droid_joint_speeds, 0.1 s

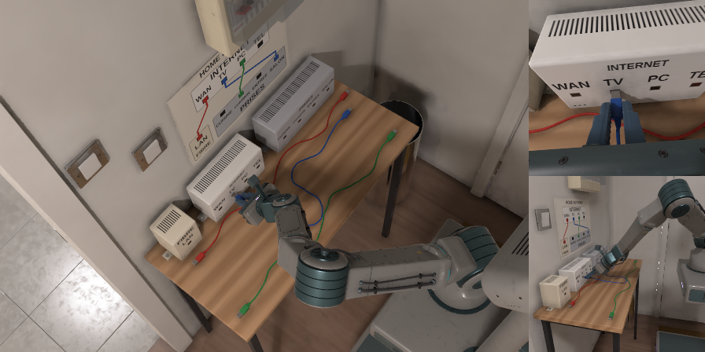R joints -60 60 -53 118 157 31 69, 647 151 60, 77 0 -64, 0 -100 0, 14. Torso joints 515. Base. Camera 4 608 1574, 37 -32 -87, -77 -63 -10

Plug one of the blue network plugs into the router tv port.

[0.01, 0.10, -0.05, -0.08, -0.09, 0.01, 0.16, 1.00, 0.009, 0.000, 0.000, 0.00]
